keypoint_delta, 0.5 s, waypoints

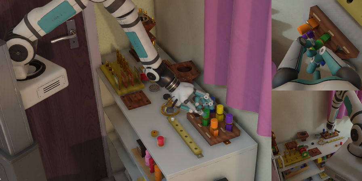R 186 1028 1363, 70 67 -25, 12 23 97, 20, tips 0 -15 145, -22 7 87, -9 -14 111, -12 18 150, -39 -13 146. Base. Camera 1115, -4 55 83, 100 8 0

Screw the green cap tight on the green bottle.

R522500537449503450466497415t500512493i501499506m498498493r510483490l500500500 B500500500
